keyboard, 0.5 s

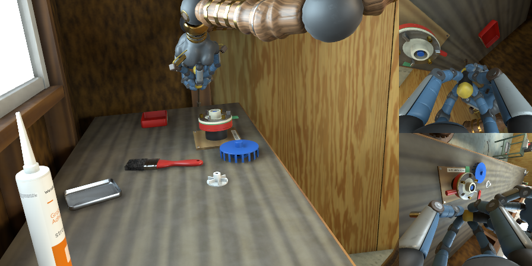R -27 269 1311, 5 70 -71, -66 -51 -55, 23, tips 0 -19 174, 24 -4 177, -3 24 176, -18 0 174. L -24 225 1266, -5 74 67, -100 0 -7, 26, tips 0 22 178, 22 0 177, 0 -24 178, -21 0 177. Base. Camera 1383, -3 32 95, 100 9 0

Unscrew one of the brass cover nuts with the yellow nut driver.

R> r1 s1 x15 L> r1 s1 x15 ring 1 0 -1
